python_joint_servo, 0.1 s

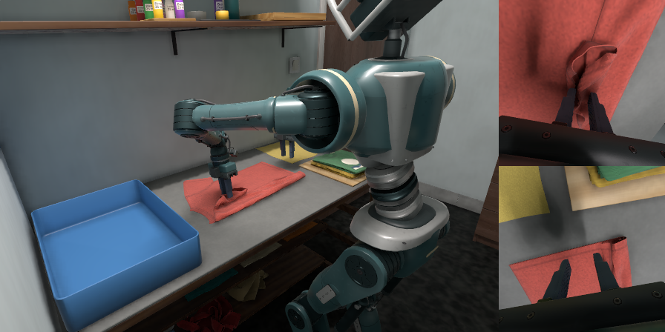R joints 71 26 -82 74 -104 89 -49, 527 -142 84, -6 -2 -100, -99 -12 7, 37. L joints 86 37 -115 83 -81 68 -40, 467 219 38, -17 -2 -98, -98 -12 18, 21. Torso joints 416. Base. Camera -380 723 570, 74 -54 -40, -60 -80 -4
right.servo_j([1.245, 0.446, -1.425, 1.283, -1.818, 1.548, -0.862])
right.gripper.move(0.037)
left.servo_j([1.496, 0.651, -2.007, 1.450, -1.420, 1.194, -0.704])
left.gripper.move(0.021)
torso.move(0.416)
base.move(0.000, 0.000, 0.000)

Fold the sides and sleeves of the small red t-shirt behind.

left.servo_j([1.518, 0.675, -2.013, 1.505, -1.457, 1.173, -0.663])
